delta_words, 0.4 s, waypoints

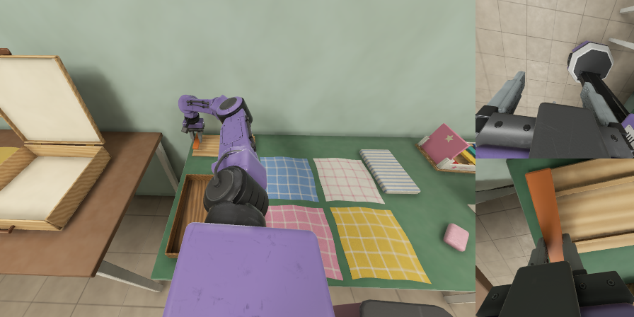R -216 626 701, 0 100 0, 100 0 -3, 27. L -253 337 -534, 0 100 0, 7 0 100, 94. Base. Head -86 48. Camera 688, 0 74 67, 100 0 0

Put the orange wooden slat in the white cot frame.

R right 118 up 96 near 34 cw 1 close 6 L right 0
